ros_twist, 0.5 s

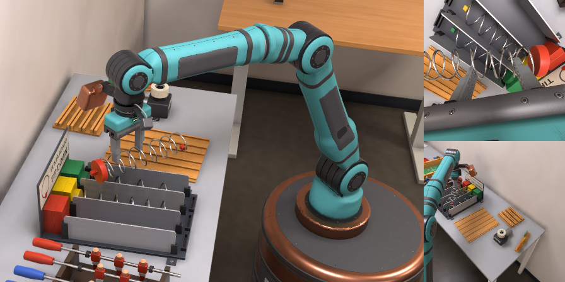R 569 651 1001, 0 0 -100, 42 91 0, 64. Base. Camera 51 1907 2013, 20 -79 -58, -95 -30 9

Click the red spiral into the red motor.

twist: {linear: {x: 0.007, y: 0.090, z: 0.018}, angular: {x: 0.00, y: 0.00, z: -0.73}}
gripper: {position: 0.052}
cmd_vel: {linear: {x: 0.000, y: 0.000}, angular: {z: 0.000}}
